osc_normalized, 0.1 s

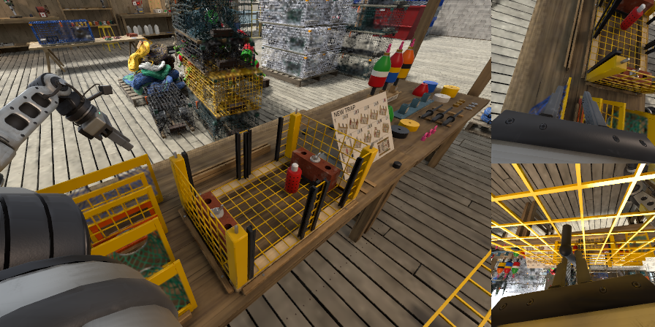R 337 -362 1078, 37 62 -69, -92 33 -19, 11. L 294 686 1000, 48 -17 -86, -25 -97 6, 37. Base. Head 40 38. Camera 106 55 1351, 60 51 -62, 64 -77 0

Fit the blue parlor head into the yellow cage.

[0.000, 0.000, 0.000, 0.000, 0.000, 0.000, 0.99, -0.009, 0.006, -0.009, 0.000, 0.000, 0.000, 0.33, 0.000, 0.000, 0.000, 0.000, 0.000]
